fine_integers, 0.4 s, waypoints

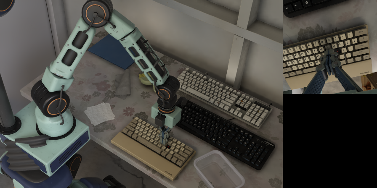R 274 -330 49, 0 0 -100, 1 -100 0, 0. Base. Camera -599 -873 1332, 56 42 -71, 60 -80 0
27407,-32995,4863,-31373,-94,31,0,0,0,0

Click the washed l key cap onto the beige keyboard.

32054,-27228,7484,-31322,-2027,-30,2300,-17,-8,1
